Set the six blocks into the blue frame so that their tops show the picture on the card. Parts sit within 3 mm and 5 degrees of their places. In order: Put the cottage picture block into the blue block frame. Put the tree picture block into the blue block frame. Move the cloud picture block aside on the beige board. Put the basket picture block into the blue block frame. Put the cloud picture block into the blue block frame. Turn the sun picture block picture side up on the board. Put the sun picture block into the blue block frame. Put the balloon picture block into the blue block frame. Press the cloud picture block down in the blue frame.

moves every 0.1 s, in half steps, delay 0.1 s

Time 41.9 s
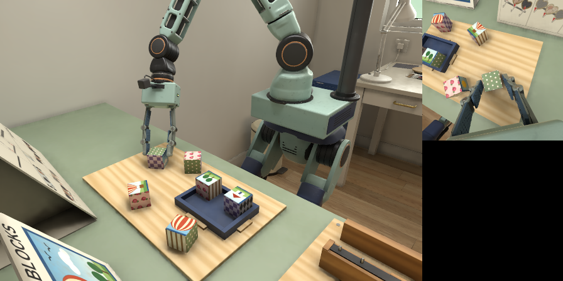C528 R460601431491587452402500518055e515471489

R499448493503494503500
R497444476507490505503
R493458450511484506500
R490478426512478505506
R487492407512474505500
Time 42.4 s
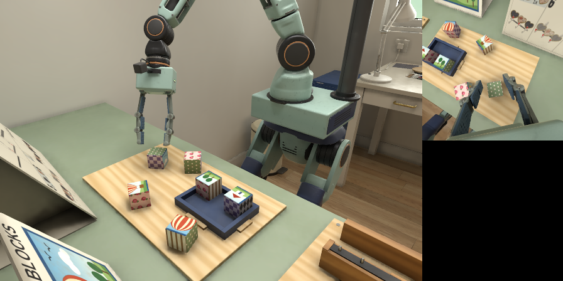C528 R459590423492590457400495508060e522466482

R486498397511470503500
R486500394508468500500
R485504406507472496500
R486510416505474493500
R491516439503480495500
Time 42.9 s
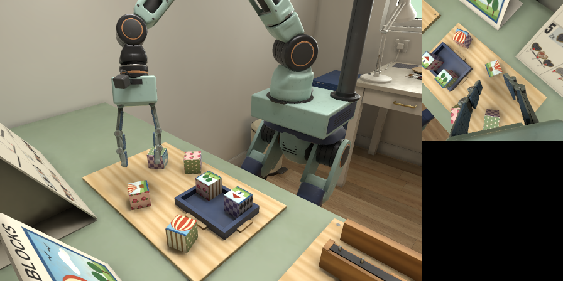C528 R455590394506594465403498478061e509476464

R496518469502488496500
R499512487500494497500
hold
R499500499
hold
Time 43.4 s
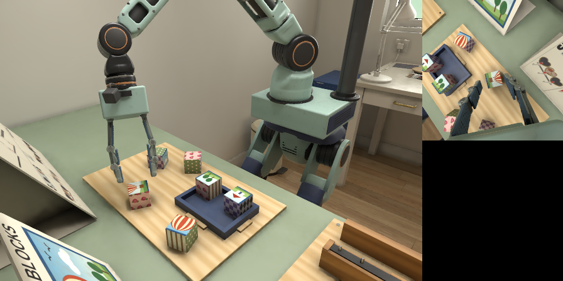C528 R454593390510594467404500472061e505481460

hold
hold
R501508499
R500518497
R499532496
R499540496
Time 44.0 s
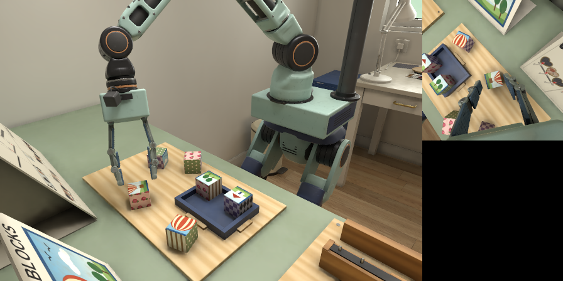C528 R454595389510594467404500472061e504481460

R502536496501498501500
R500524497501498501471
R500512497
R499506499
hold
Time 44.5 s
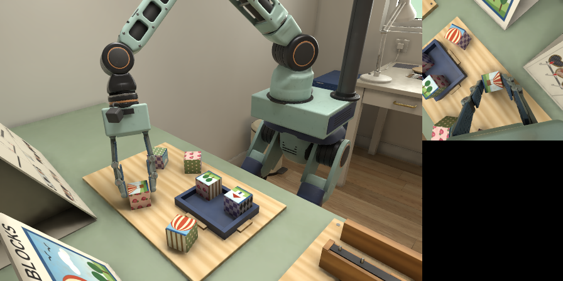C528 R454602389510594468404500471046e501485458

hold
hold
hold
R500490500
R500474500
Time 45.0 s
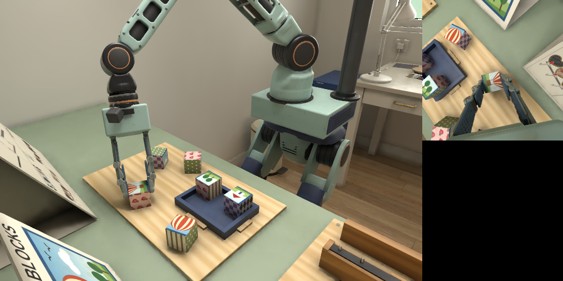C528 R454602389510594468404500471044e501485458

R500448500499498501500
R503432500500494503500
R517432501500488506500
R536442498501482507500
R561466496501480507500
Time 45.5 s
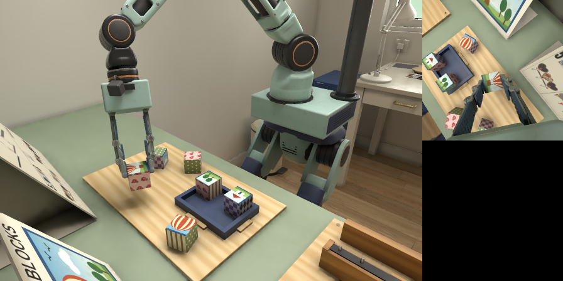C528 R457587389508594468406496465044e507479461

R585486493501478504500
R595496492500476503500
R598498492500476500500
R601500493502476496500
R599500494503476495500
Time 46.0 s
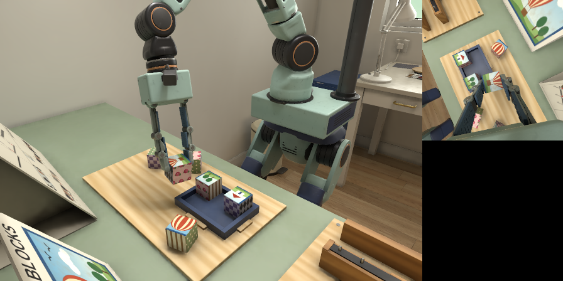C528 R484584387513595471417494444044e521469463

R592502492503476492500
R580506493502480490500
R553508496502486493500
R530508497502490496500
R510506499500496497500
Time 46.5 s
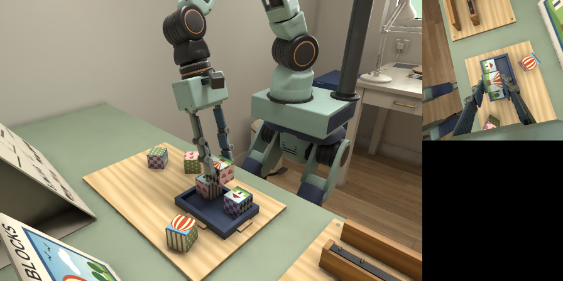C528 R502586385522594476427499431044e524467462

hold
R500500500
hold
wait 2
R500502500
R499506499
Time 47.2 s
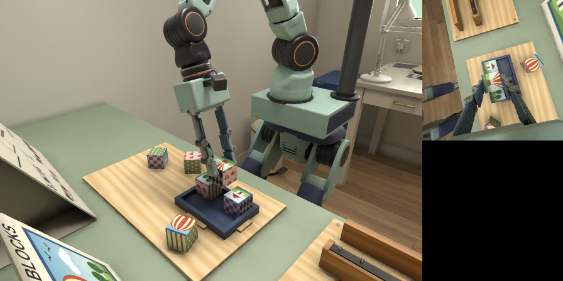C528 R502586385523594475428500431044e523468462

R499510496
R499510496
R499510499
R500510500
R500510500
